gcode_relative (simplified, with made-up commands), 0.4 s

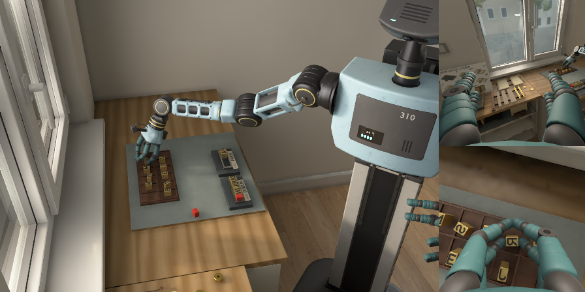R 217 -792 50, 40 -22 -89, -49 -87 0, 0, tips 19 -5 131, 19 8 131, -19 18 131, -19 -17 131. L 405 151 378, 47 -88 -7, -88 -46 -15, 112, tips 19 66 131, 19 -66 131, -19 -66 131, -19 66 131. Base. Camera 1164 156 1039, -68 -44 -58, -54 84 0

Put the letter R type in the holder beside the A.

T1 G91 G1 X-0.3 Y-1.4 Z1.0
